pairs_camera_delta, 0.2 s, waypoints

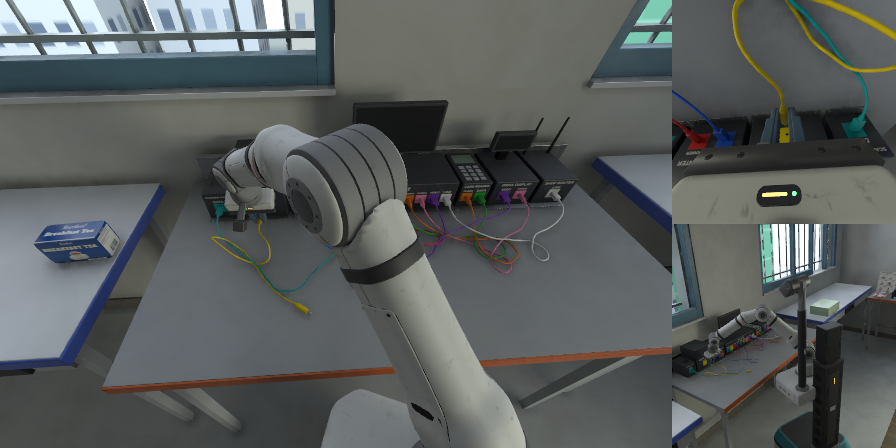R -208 -16 783, -3 41 91, -100 4 -5, 11. Base. Head 17 46. Camera 603, 0 -70 -72

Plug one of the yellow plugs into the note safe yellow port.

position x=+0 y=+0 z=+4 rotation rx=+0.1 ry=+0.0 rz=-0.1 grip=-11 | base forward=+0 left=+0 turn_left=+0.0
